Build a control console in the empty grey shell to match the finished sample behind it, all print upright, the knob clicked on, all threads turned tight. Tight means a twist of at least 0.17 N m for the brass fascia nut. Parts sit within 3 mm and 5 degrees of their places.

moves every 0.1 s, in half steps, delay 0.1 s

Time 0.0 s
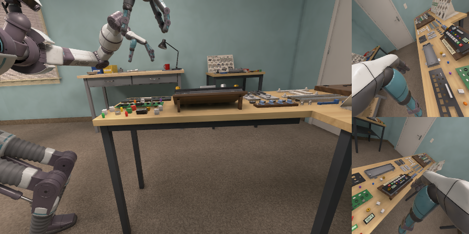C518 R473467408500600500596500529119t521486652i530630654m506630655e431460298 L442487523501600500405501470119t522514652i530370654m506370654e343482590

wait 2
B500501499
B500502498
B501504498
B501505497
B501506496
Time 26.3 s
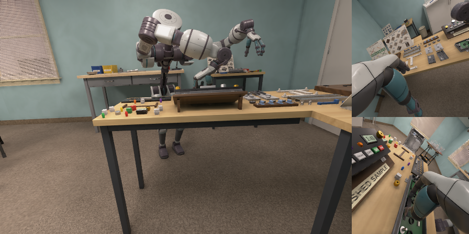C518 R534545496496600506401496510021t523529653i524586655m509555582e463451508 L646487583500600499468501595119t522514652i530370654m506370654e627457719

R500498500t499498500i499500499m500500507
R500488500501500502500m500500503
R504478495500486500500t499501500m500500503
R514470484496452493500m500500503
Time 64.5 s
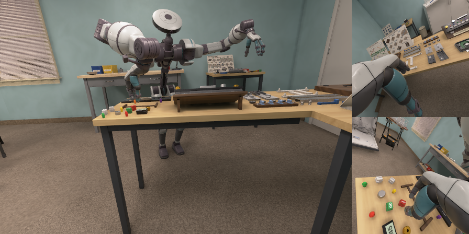C518 R443537446497600504435495576015t521533653i523583655m509555593e400451506 L646487583500600499468501595119t522514652i530370654m506370654e627457719

R483536496
R491532496
R497520499
R500508500
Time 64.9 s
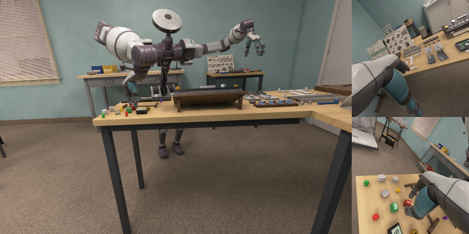C518 R440544446497600504435495576015t521533653i523583655m509555593e399453506 L646487583500600499468501595119t522514652i530370654m506370654e627457719

hold
hold
Rt500503500i500497500
Rt500504500i500496500
Rt500504500i500496500
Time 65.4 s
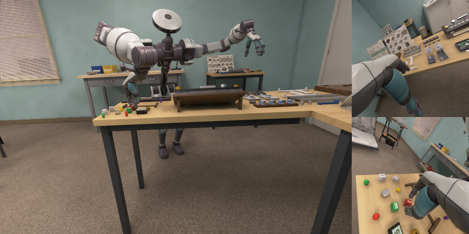C518 R440545446497600504435495576013t521535653i523582655m509555593e399454505 L646487583500600499468501595119t522514652i530370654m506370654e627457719

Rt500504500i501496500
Rt500504500i501496500
Rt500504500i501496500
Rt500504500i500496500
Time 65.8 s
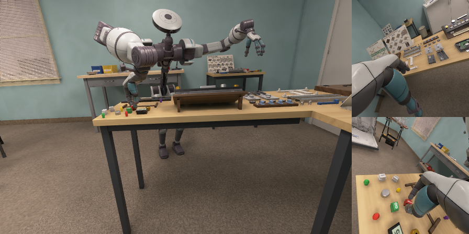C518 R440544446497600504435495576006t522540653i524576655m509555593e399454505 L646487583500600499468501595119t522514652i530370654m506370654e627457719

Rt500504500i500496500
Rt500501499i500499499
Rt500505498i501495498m500500498
R500502500t501510497i502491497m500499496
Rt501511497i502490497
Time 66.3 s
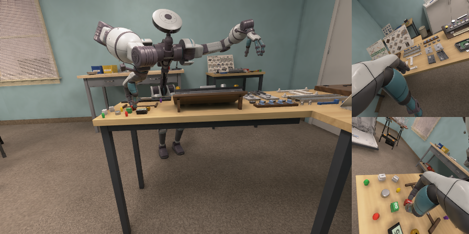C518 R440544446497600504435495576003t522541653i524575654m509555593e399454505 L646487583500600499468501595119t522514652i530370654m506370654e627457719

R500494500i501490497m500500496
R500480500m500500496
R501460502500504500500m500500496
R503440505500508500500m500500496
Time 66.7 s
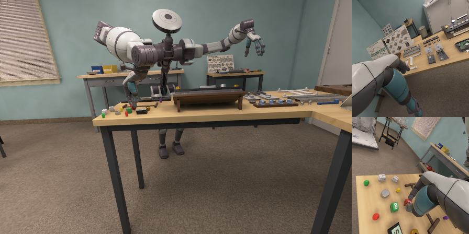C518 R440543446497600504435495576001t522542653i524574654m509554587e399453506 L646487583500600499468501595119t522514652i530370654m506370654e627457719

R520434521500512500500
R547440544500518500500m500500496e496466509
R571460564500522500500e506470506
R585482579500526500500m500500496e508482502
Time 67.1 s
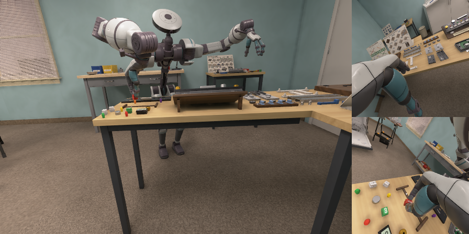C518 R445530451497600503443496582001t522542653i524574654m509554583e397447507 L646487583500600499468501595119t522514652i530370654m506370654e627457719

R590496583502530499500e511494498
R591500585503534498500e511496498
R589502586503536498500m500502499e511496498
R589502586503536498500e509496499
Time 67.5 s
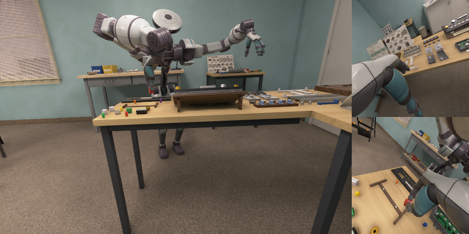C518 R465527468497600503462496592001t522542653i524574654m509554579e399443508 L646487583500600500468500595119t522514652i530370654m506370654e627457719

R589502586503536498500e511498498
R592500586502534496500e515494498
R592500586502532496500e516490499
R589502586502532496500
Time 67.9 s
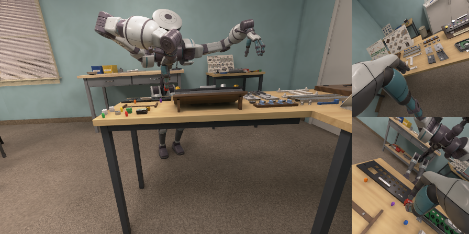C518 R484527486498600504487496599002t522542653i524574654m509556578e402441507 L646487583500600500468501595119t522514652i530370654m506370654e627457719

R587508582502530496500
R585520579501526497500
R565534563501518497500e529506494
R537548536502512496500
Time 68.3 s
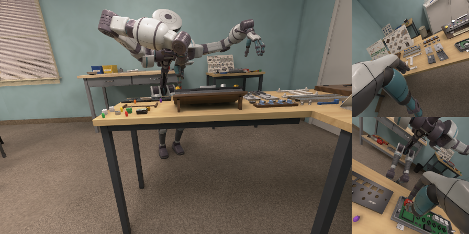C518 R503529504499600504508496600002t522542653i524574654m509556578e408440507 L646487583500600500468501595119t522514652i530370654m506370654e627457719

R515546512
R504532502
R500514500
hold
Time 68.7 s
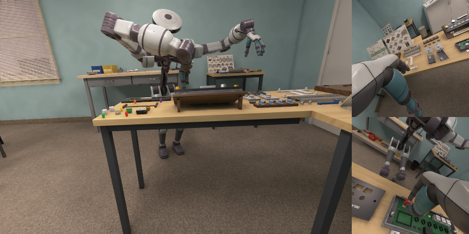C518 R509538508500600505514495599002t522542653i524574654m509556578e411444505 L646487583500600500468501595119t522514652i530370654m506370654e627457719

hold
hold
hold
R499506498500502500500
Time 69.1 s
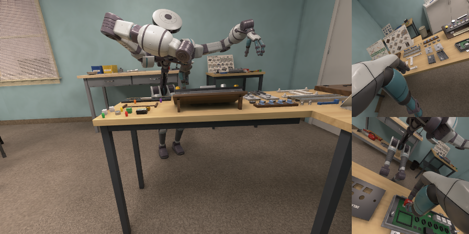C518 R509538509501600505514495599002t522542653i524574654m509556578e411444505 L646487583500600499468501595119t522514652i530370654m506370654e627457719

R498512497500504500500
R498514497
R499512498
R500510500
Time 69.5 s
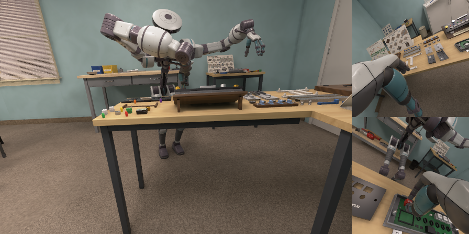C518 R508540508501600505515495599002t522542653i524574654m509556578e410445505 L646487583500600499468501595119t522514652i530370654m506370654e627457719

R500508500
hold
hold
hold
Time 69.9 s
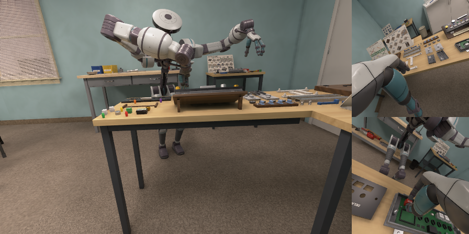C518 R508542508501600505515495599002t522542653i524574654m509556578e411446505 L646487583500600499468501595119t522514652i530370654m506370654e627457719

Rt501505499i501495499
Rt500501500i500499500
Rt500499500i500501500
hold
Rt500499500i500501500
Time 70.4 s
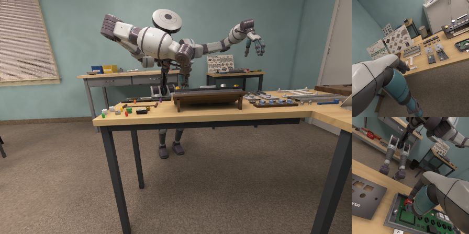C518 R508542508501600505515495599004t521541653i524575655m509556579e411446505 L646487583500600499468501595119t522514652i530370654m506370654e627457719

Rt500499500i500502500
Rt500495500i499506500m500500501
Rt500493500i498508500m500501504
Ri498509500m500498508
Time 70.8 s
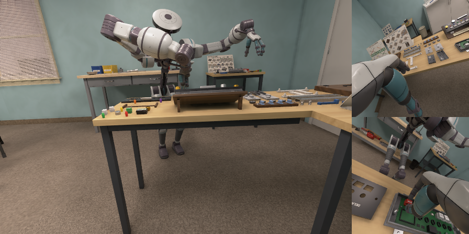C518 R508542508501600505515495599008t521538653i524576654m509556579e411446505 L646487583500600499468501595119t522514652i530370654m506370654e627457719

Rt500497500i498510501m500498510
R501494502i498510501m500499506
R501480502i498510502m500501504
R491466489i499501501m500500503
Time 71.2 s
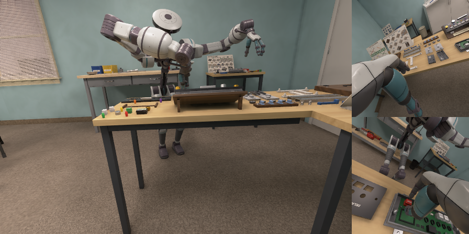C518 R508541508501600505515495599016t521534653i522586655m509555589e411446505 L646487583500600500468501595119t522514652i530370654m506370654e627457719

R475456471498502501500i500496500m500499504
R452462445m500500502e464482511
R433480419501504502500i500496499m500500502e460496508
R420496406i500498500e459508507
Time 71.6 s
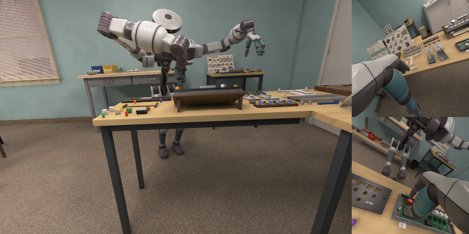C518 R503533502501600504516496599015t521533653i523584655m509554592e405442507 L646487583500600499468501595119t522514652i530370654m506370654e627457719

R417502401500504500500e461514506
R416502400500506500500e465514505
R416502400499506503500
R416502400499504503500
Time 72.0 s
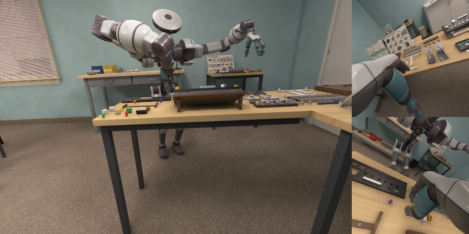C518 R482532478502600505521495598015t521533653i523583655m509554593e396445508 L646487583500600499468501595119t522514652i530370654m506370654e627457719

R416502400498504501500
R416502400498506501500e496518498
R416502400e510518494
R416502400498504504500e522520491 Le500498500
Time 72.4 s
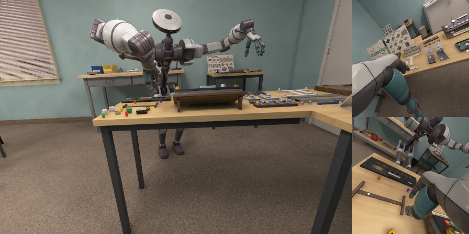C518 R466532459502600505524494597015t521533653i523583655m509554593e394450508 L646487583500600499468501595119t522514652i530370654m506370654e627457719

R416504400498504504500e534526486 Le500496500
R423506407497504502500e542530483
R437512422
R457516447
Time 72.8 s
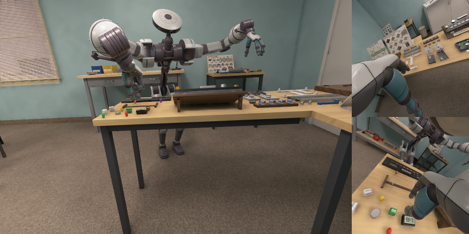C518 R445533436502600505528495596015t521533653i523583655m509554593e400456505 L646487583500600499468501595119t522514652i530370654m506370654e627457719

R480520472
R495516492499500503500
hold
hold
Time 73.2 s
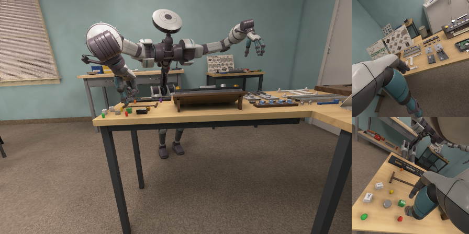C518 R441536431502600505528495596015t521533653i523583655m509554593e406462503 L646487583500600500468501595119t522514652i530370654m506370654e627457719

hold
R495508503
R491518508
R488530510
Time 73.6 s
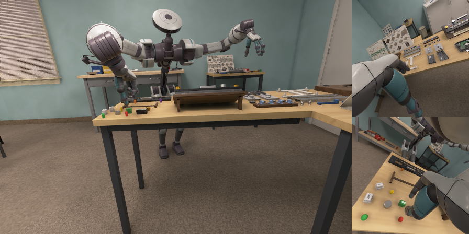C518 R440537431501600505528495596015t521533653i523583655m509554593e406462503 L646487583500600499468501595119t522514652i530370654m506370654e627457719

R488538510
R493532507
R498520501
R500508500
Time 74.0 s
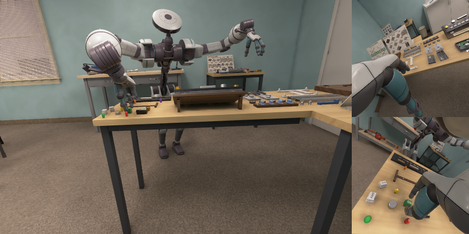C518 R438544433501600505528495596015t521533653i523583655m509554593e402464504 L646487583500600499468501595119t522514652i530370654m506370654e627457719

hold
hold
hold
Rt500501500i500498500
Rt501504500i501494500
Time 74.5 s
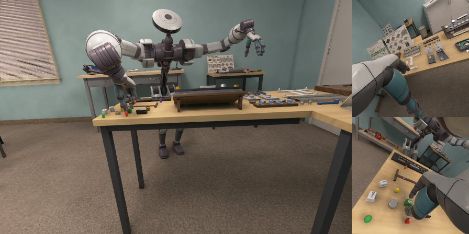C518 R438545433501600505528495596015t521533653i523583655m509554593e402465503 L646487583500600499468501595119t522514652i530370654m506370654e627457719

Rt500504500
Rt500504500i501494500
Rt500504500i501494500
Rt500504500i500495500
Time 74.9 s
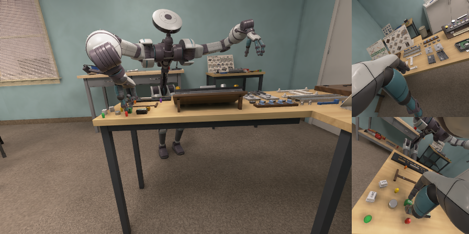C518 R438545433501600505528495596007t521538653i524576655m509554593e402465503 L646487583500600499468501595119t522514652i530370654m506370654e627457719

Rt500504500i501494500
Rt500501500i500497499
Rt500505499i501493498m500500498
Rt501510497i502490496m500499496
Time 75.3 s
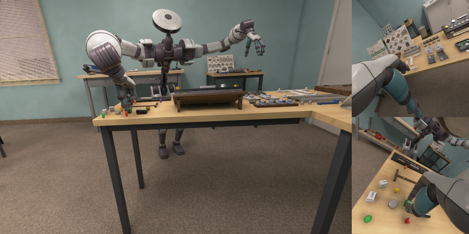C518 R438545433501600505528495596004t521539654i524572655m509554593e402465503 L646487583500600499468501595119t522514652i530370654m506370654e627457719

R500498500t501512496i502489496
R500488500t501513496i502488496m500500496
R500472500m500500496
R504450502498498501500m500500496
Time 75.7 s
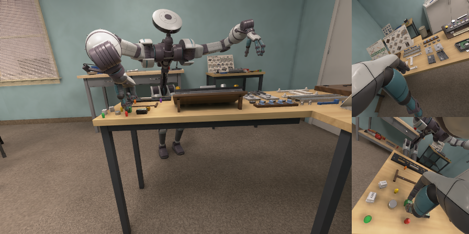C518 R438543433501600505528495596002t521541653i524572655m509554588e402464504 L646487583500600500468501595119t522514652i530370654m506370654e627457719

R511434510m500500496
R534434535500498500500e477446512
R559448560500498500500m500500496
R577472577500496500500
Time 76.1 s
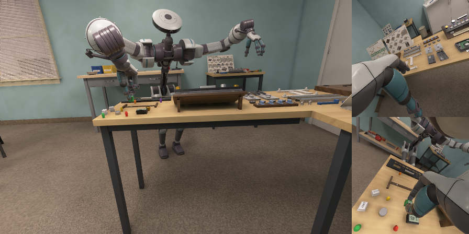C518 R442531436500600504526496596002t521541653i524572655m509554584e398456505 L646487583500600499468501595119t522514652i530370654m506370654e627457719

R585492586502496499500t502512497m500500496
R588502587503496498500e489476509
R590500587503494498500
R591500589502494499500m500502499
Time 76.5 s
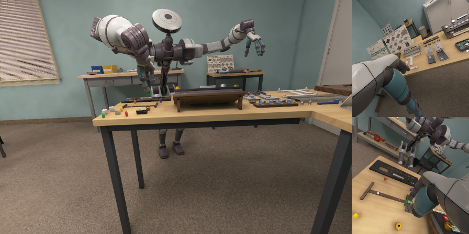C518 R462528456500600503523497597002t521541653i524572655m509554580e394448508 L646487583500600499468501595119t522514652i530370654m506370654e627457719

R590502590502496499500
R589502588501496497500e519488497
R588502587502494496500e530486495
R589500588e535486495
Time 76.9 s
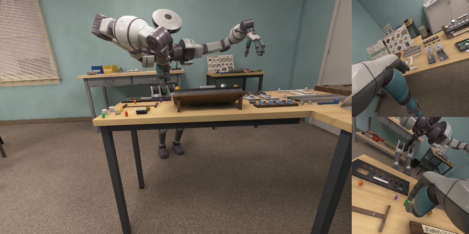C518 R479528473499600503520497598003t521541653i524572655m509556579e396444508 L646487583500600500468500595119t522514652i530370654m506370654e627457719

R590498587502496499500
R589502588502496499500
R590504587502496499500
R586514585501496497500e557494493
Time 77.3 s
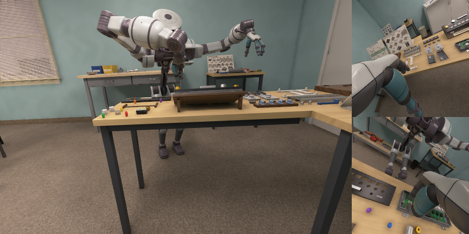C518 R501528494499600504516497599003t521541653i524572655m509556579e405441507 L646487583500600500468500595119t522514652i530370654m506370654e627457719

R579526578501496497500
R552540552
R525550525
R507542507
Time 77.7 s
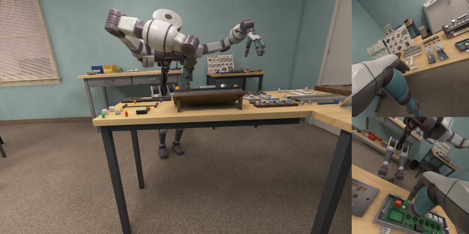C518 R515534508499600503513497599003t521541653i524572655m509556579e417441505 L647487583500600499468501595119t522514652i530370654m506370654e627457719

R502524499
R500510500502500499500
hold
hold
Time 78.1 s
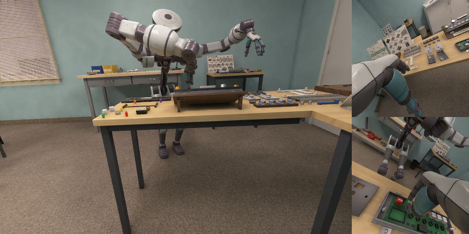C518 R516538508500600504514496599003t521541653i524572655m509556579e418445504 L646487583500600500468501595119t522514652i530370654m506370654e627457719

hold
hold
R500506500499506498500
R500512500499510498500
R499514498
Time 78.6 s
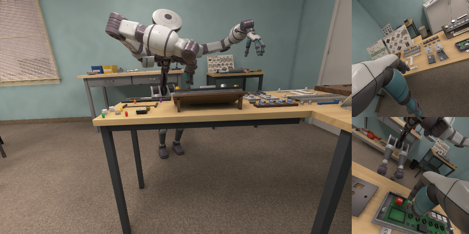C518 R516539508500600504515496599003t521541653i524572655m509556579e418445504 L646487583500600499468501595119t522514652i530370654m506370654e627457719

R499510498500502500500
R500506500
hold
hold
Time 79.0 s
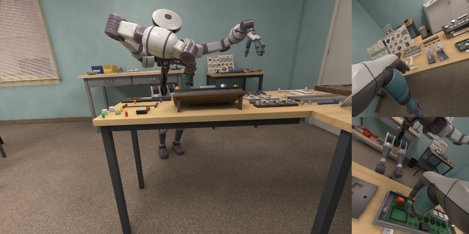C518 R516541508501600504518496598003t521541653i524572655m509556579e417446504 L646487583500600499468501595119t522514652i530370654m506370654e627457719

hold
Rt501506498i501494498
Rt500499500i500499500
Ri500501500
